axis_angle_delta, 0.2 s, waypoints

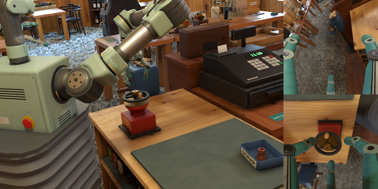R 388 -239 1143, 8 0 -100, -26 97 -2, 73, tips 0 -46 147, 39 20 147, -37 24 147. L 419 239 1302, 82 -29 -50, -39 -91 -11, 142, tips 0 82 147, 71 -41 147, -71 -41 147. Base. Camera -832 -774 1590, 86 36 -36, 35 -93 -10

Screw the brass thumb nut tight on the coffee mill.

right position: -8.2 -3.9 0.9; rotation: 0.04 1.00 0.02 4.5; gripper: 7.9; thumb: 0.0 -0.3 0.0; index: 0.3 0.4 0.0; middle: -0.4 0.0 0.0
left position: 0.1 0.0 0.0; rotation: 0.93 -0.17 0.33 0.1
base: 0.0 0.0 0.0
